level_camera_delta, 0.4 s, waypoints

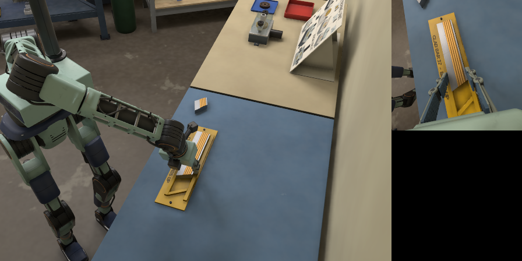R -23 950 774, 14 92 38, 94 -1 -33, 49. Camera 1852, 0 71 70, 100 -1 0

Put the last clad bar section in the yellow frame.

R501501502500500499511
